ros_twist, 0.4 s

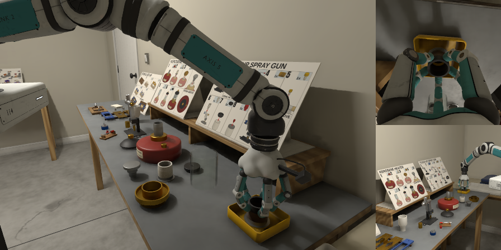R 725 -225 52, 0 0 -100, -84 54 0, 43, tips 0 -30 146, 28 -9 146, 18 24 146, -17 24 146, -27 -9 146. Camera 454 -646 402, 22 93 -30, 97 -23 -1

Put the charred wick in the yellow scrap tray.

twist: {linear: {x: 0.001, y: 0.000, z: 0.004}, angular: {x: 0.00, y: 0.00, z: 0.00}}
gripper: {position: 0.047}
thumb: {thumb_x: 0.000, thumb_y: -0.036, thumb_z: 0.014}
index: {index_x: 0.053, index_y: -0.013, index_z: 0.023}
middle: {middle_x: 0.032, middle_y: 0.042, middle_z: 0.022}
ring: {ring_x: -0.037, ring_y: 0.041, ring_z: 0.024}
little: {little_x: -0.046, little_y: -0.016, little_z: 0.019}
